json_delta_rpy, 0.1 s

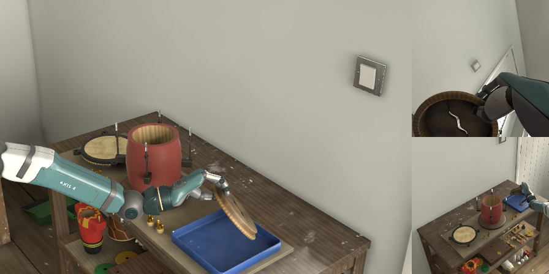R 715 -349 185, 78 -43 -45, 40 -22 89, 0, tips 14 37 124, 23 51 125, 6 53 124. Base. Camera -134 -1314 1029, 56 68 -47, 78 -62 2

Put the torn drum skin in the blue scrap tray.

{"arm": {"position": {"x": 4.7, "y": -2.9, "z": -7.6}, "rotation": {"roll": 0.1, "pitch": 0.2, "yaw": -0.1}}}
